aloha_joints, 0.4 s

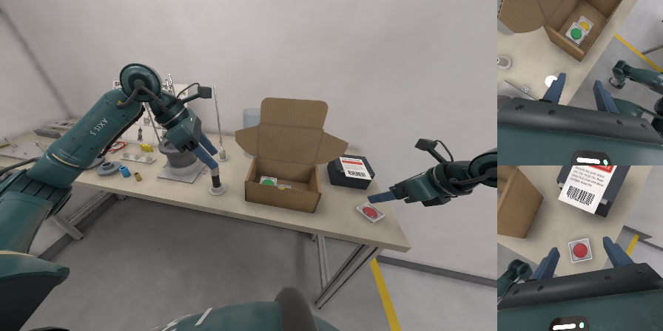R joints 67 69 -63 108 -96 65 1, 510 -284 85, 43 32 -84, 59 -81 -1, 82. L joints 65 52 -37 112 -85 96 -13, 444 189 184, 19 -46 -87, -93 -38 0, 53. Torso joints 247. Base. Head 13 37. Camera 114 19 429, 78 17 -60, 22 -98 0
[1.133, 0.912, -0.649, 1.958, -1.485, 1.678, -0.228, 0.48, 1.177, 1.208, -1.102, 1.887, -1.671, 1.140, 0.013, 0.75, 0.247, 0.000, 0.000, 0.000, 0.219, 0.649]

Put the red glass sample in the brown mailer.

[1.137, 0.910, -0.649, 1.957, -1.483, 1.682, -0.226, 0.48, 1.167, 1.213, -1.151, 1.901, -1.698, 1.085, 0.028, 0.71, 0.245, 0.000, 0.000, 0.000, 0.217, 0.649]
